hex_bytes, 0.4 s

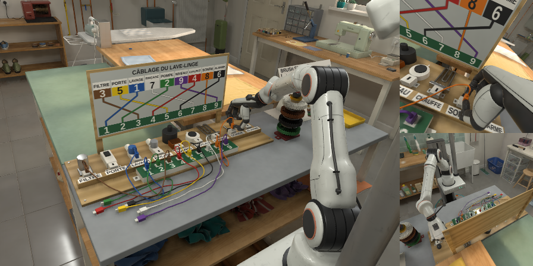R 197 680 1207, -23 97 -9, -48 -3 87, 2, tips 23 49 155, 26 81 157, 10 64 89, -14 62 79, -31 60 71. Base. Camera 727, 3 51 86, 100 -6 0

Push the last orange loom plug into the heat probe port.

7EC805874800800800FFF8018127F98077F37F9800800800800800800800800800800800800
